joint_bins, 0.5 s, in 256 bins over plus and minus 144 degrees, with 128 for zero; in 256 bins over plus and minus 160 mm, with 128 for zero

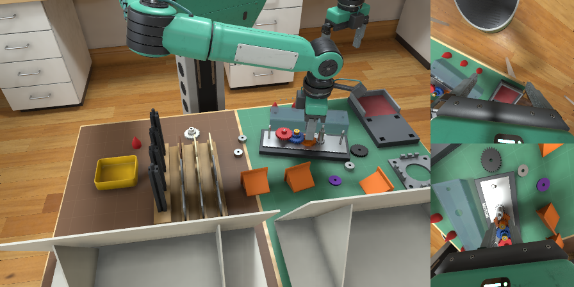R joints 98 14 -106 83 -80 77 12, 625 -2 60, 0 0 -100, 82 -58 0, 28. L joints 91 54 -80 126 97 -98 73, 451 218 153, 0 0 -100, 0 100 0, 110. Torso joints 521. Camera 1158 -494 673, -67 29 -68, 43 90 -5

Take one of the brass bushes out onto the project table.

128 128 128 128 128 128 128 1 128 128 128 128 128 128 128 255 128
